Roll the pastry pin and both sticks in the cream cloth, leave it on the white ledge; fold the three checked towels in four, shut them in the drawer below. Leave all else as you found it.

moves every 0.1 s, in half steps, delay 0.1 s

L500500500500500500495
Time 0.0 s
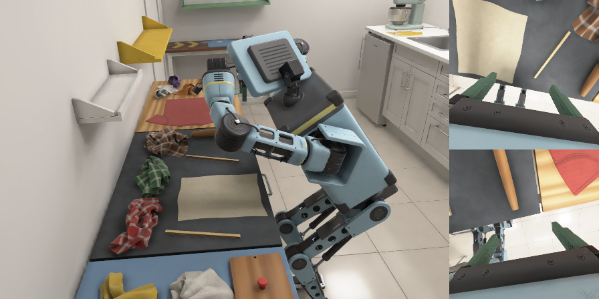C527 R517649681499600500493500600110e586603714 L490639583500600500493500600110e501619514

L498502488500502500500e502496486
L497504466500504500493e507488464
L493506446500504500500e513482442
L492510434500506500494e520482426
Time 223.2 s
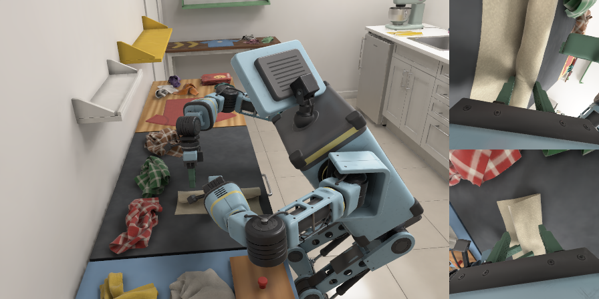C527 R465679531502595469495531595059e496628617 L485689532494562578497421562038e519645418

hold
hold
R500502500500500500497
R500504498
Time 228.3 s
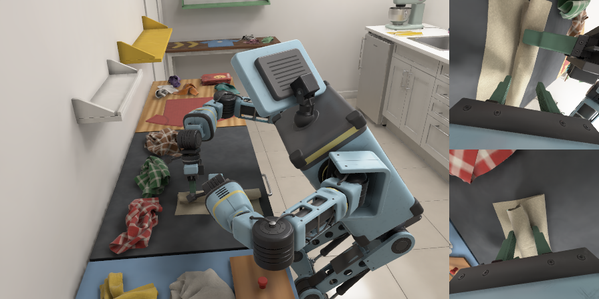C527 R465689527502595469495531595035e494632614 L485683526495562579497421562052e524644414

hold
hold
hold
hold
R500498500508500500500 L528496491488498498500
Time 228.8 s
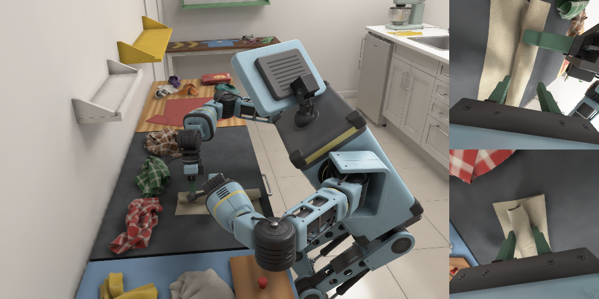C527 R465689527502595469495531595035e494632614 L485683526495562579497421562055e524644413

R500498500514500500500 L552490483478498497500
R502498498510500502500e496498480 L538492487484498500500
Re496518496 L514498494
Re496526502
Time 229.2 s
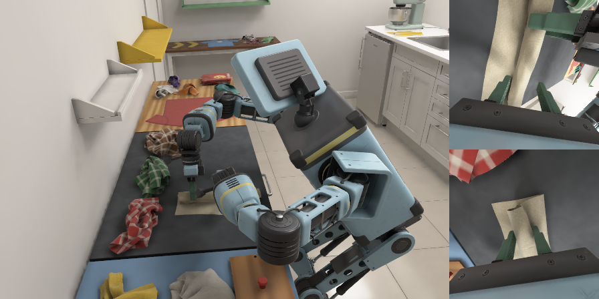C527 R465689527501597476495524597035e493633611 L493682523494570571496428570055e526637412

R500500500504500500500e496520492 L514498498494502498500e498482500
R500498498514502500500 L538492493482500498500e502460506
R500498498518502500500 L548490491474500497500e498448516
R502500498520500500500 L536492495472500497500
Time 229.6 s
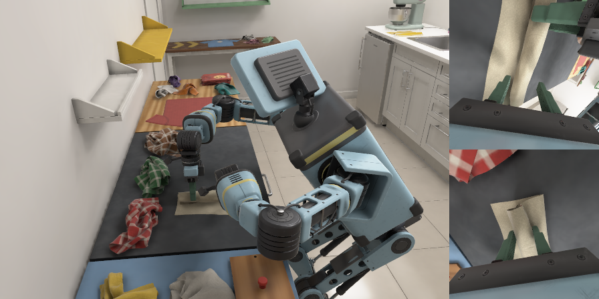C527 R465689527501598482495518598035e493634607 L498681522495576565495435576055e526630414

R500500498520500502500 L524496503472500497500
R500498498520500502500 L518496506472500497500
R500498498522500501500 L516496506470500497500
R500498496522500501500 L512496508472500497500
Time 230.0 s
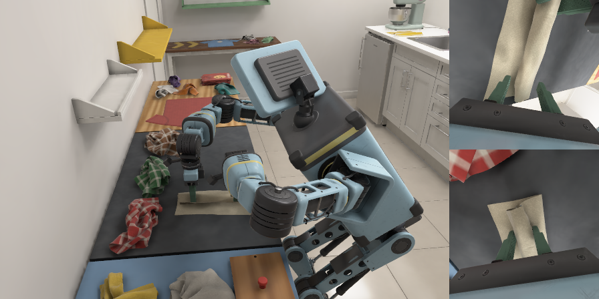C527 R465689527500600498495502600035e493631598 L504680522496588547494453588055e521620423

R500500496520500502500 L508500510472500497500
R500500498520500502500 L504500510472500497500
R502498498522500501500e511476452 L502502512472500497500
R502498496524500501500 L500504514470500497500e470486565
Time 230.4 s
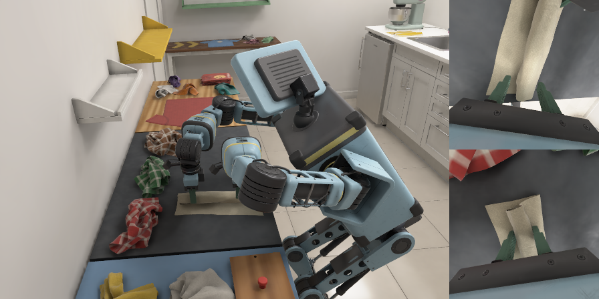C527 R465690526499599514495486599035e494628588 L505680524498596526493474596055e516613436

R500498496524500503500 L500506516470500497500e470492571
R500500496524500503500 L500508518472500497500
R500498496524500503500 L498506518472502499500
R502498496524500503500 L498504514472500499500
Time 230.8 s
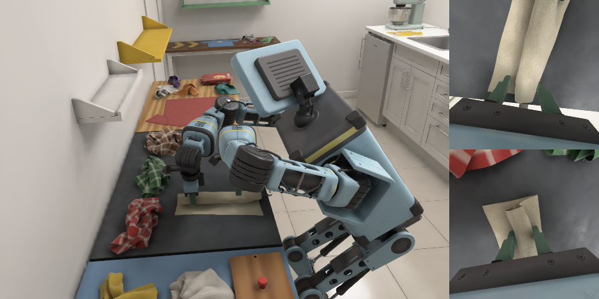C527 R465690525498595532495468595035e496628576 L505681528500600504493496600055e511610452

R502498498518500500500 L500504508478500497500
R500500500508500500500
hold
hold
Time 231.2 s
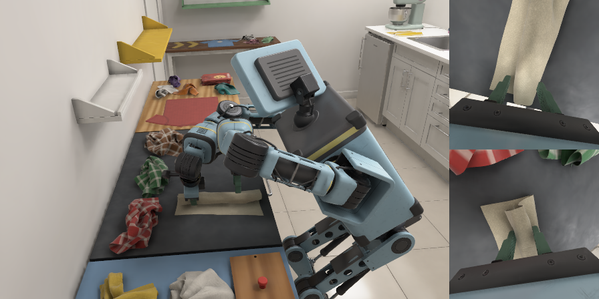C527 R465690525498591542496458591035e497629571 L505682529501600491493509599055e510609459

hold
hold
R500498500 L500502500
L498506498
L498510496
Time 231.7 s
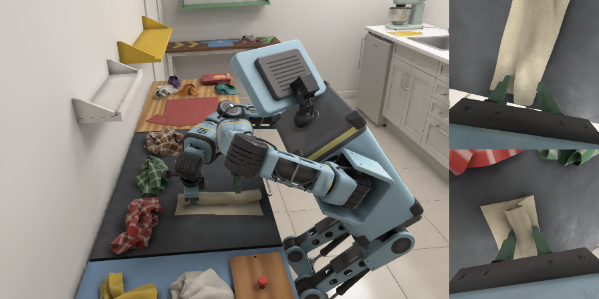C527 R465690525498591542496458591035e497629571 L505682529501600491493509599055e510609458

L498512498502500500500
L498512498
L498510498
L498510498
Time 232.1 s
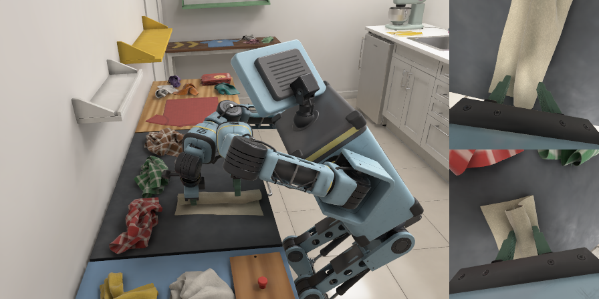C527 R465690525498591542496458591035e497628571 L504685529501600492493508599055e509611458

L498510498502500500497
L498510498
L500512498
L500512500
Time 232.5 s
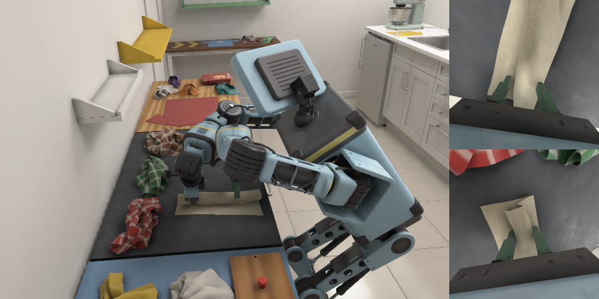C527 R465690525498591542496458591035e497628571 L504687528501600493493507600052e508612457

L500510500
L500510498
L500512498
L500512500
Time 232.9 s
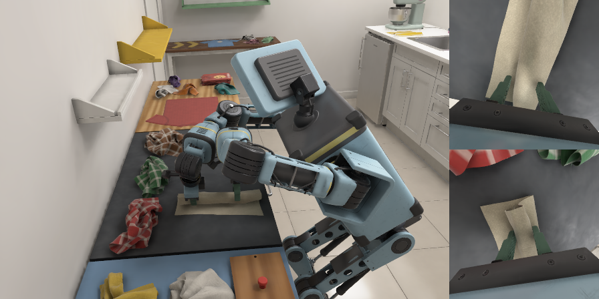C527 R465690525498591542496458591035e497628571 L504690528501600493493507600052e508614457

L500512500
hold
hold
hold
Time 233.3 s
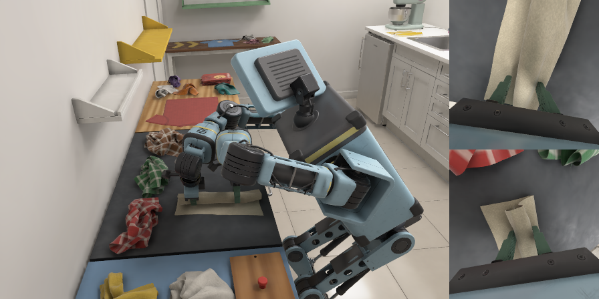C527 R465690525498591542496458591035e497628571 L504691528501600493493507600052e507614457

L500500500
L500500500500500500495
hold
L500500500500500500495
hold
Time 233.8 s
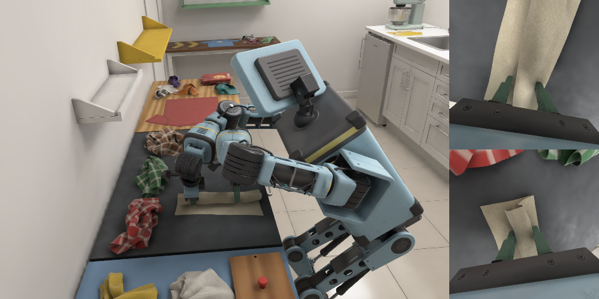C527 R465690525498591542496458591035e497628571 L504691528500600493493507600042e507614457

L500500500500500500495
hold
L500500500500500500495
hold
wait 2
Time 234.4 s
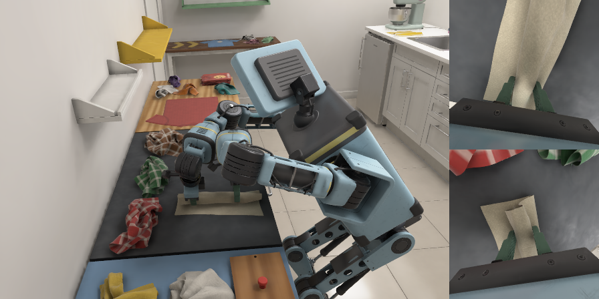C527 R465690525498591542496458591035e497628571 L504691528501600493493507600038e507614457

R500500502
R500500502502500500510
R500500502502500500508
R500500502
hold
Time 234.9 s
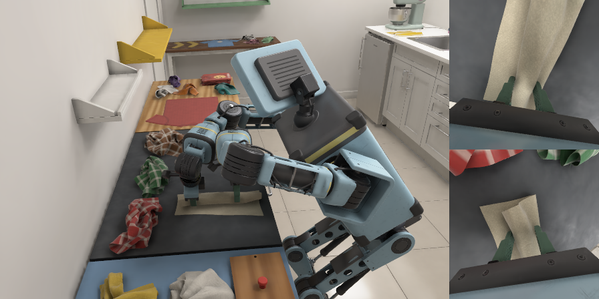C527 R465690525498591542496458591043e497629571 L504691528501600493493507600038e507615457

R500498502500500500506
R500494500
R500492498
R502496496
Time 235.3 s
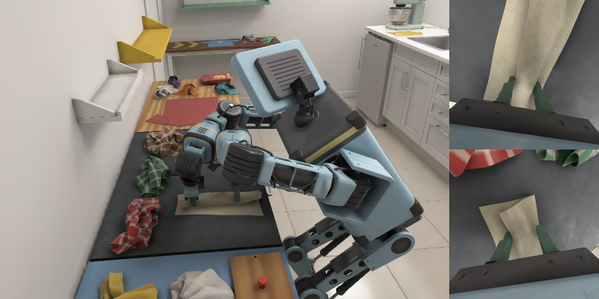C527 R465689525498591542496458591049e498628571 L504691528501600493493507600038e507615457

Re494516502
Re492528508 Le502494502
R500494498 L500500500
R500482492500500500503
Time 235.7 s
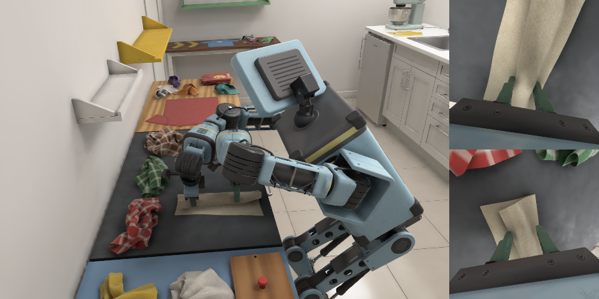C527 R465688525498591542496458591049e497631572 L504691528501600493493507600038e508614457

R502482490
Re500508498
hold
R500498500e498514504
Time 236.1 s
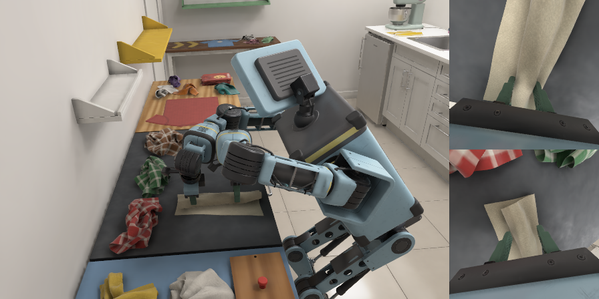C527 R465686524498591542496458591052e497632571 L504691528501600493493507600038e508614457

R500484494e502500494
R500480490500500500503e504498488
R500486492
R500496498
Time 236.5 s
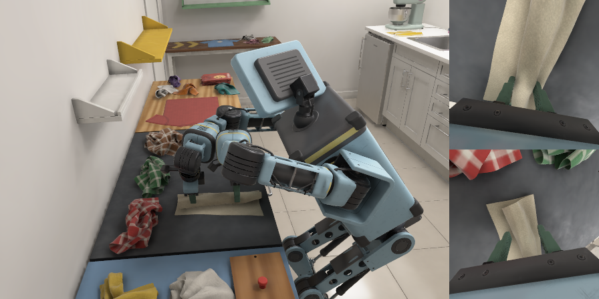C527 R465683522498591542496458591055e497632569 L504691528501600493493507600038e508614457

hold
hold
hold
hold
R502496498490498498500e496486514 L500498498512500502500
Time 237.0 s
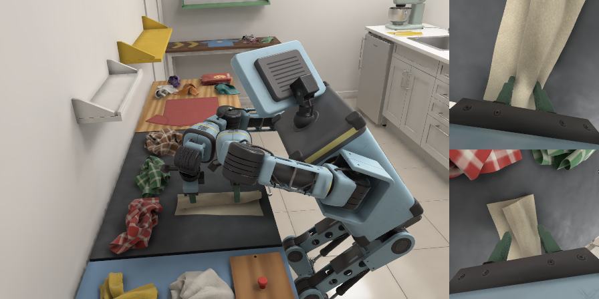C527 R465682522497591542496458591055e497632569 L504691528501600493493507600038e508614457

R502492496482498498500e495476532 L500498498526500503500
R502490498480498500500e493474538 L502496496532502503500
R504494498478498497500e493476540 L502498494530502503500
R504496500478498497500 L500498494530502503500
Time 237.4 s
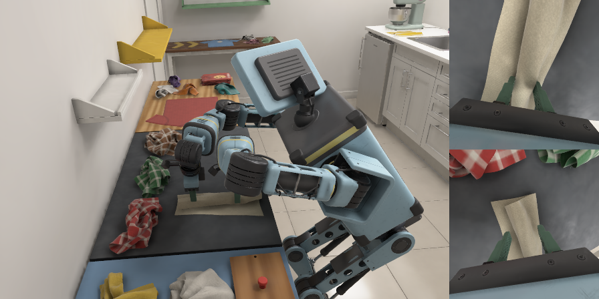C527 R466681521498596528494472596055e496627577 L504691527499599515494485599038e510618444

R504498504478498497500 L500496496530502503500
R504498506476500497500 L500496494530502501500
R506498510476500497500 L500498494530502501500
R506500508478500497500 L500496494530500503500e527532441
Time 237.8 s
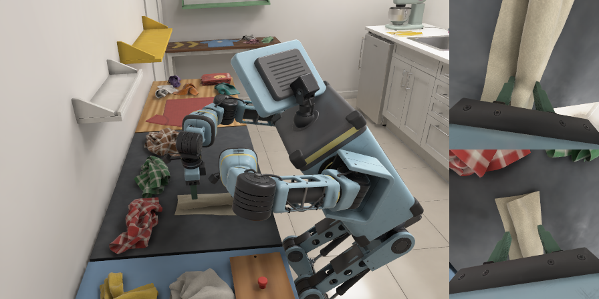C527 R467680523499599511493489599055e494627589 L504691526498593537496463593038e514625430

R504502504478500497500 L502496494532500503505
R504502498480502498500 L502498494532502501500
R506502496482504500500 L500498494530502501500
R506502494484504500500 L500496492530502503500
